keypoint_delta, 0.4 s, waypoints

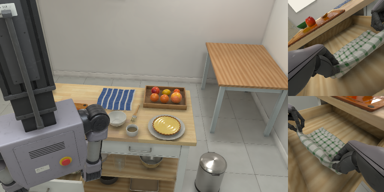R -453 1386 1098, -28 84 -46, -44 31 84, 0, tips 14 42 124, 21 55 127, 5 59 123, -12 43 56, -28 40 51. L -695 1378 1075, 15 99 -1, -10 0 -99, 2, tips 13 -41 124, 21 -55 127, 5 -61 124, -12 -43 56, -28 -40 51. Base. Camera 1452, 1 58 81, 100 -2 0

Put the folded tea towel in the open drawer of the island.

R501506494499500501502497493t504519492i499483493m500496498r500499501l500499501 L499506499503499492502501483t505479491i498517493m500507497r500501501l500501500 B500500500
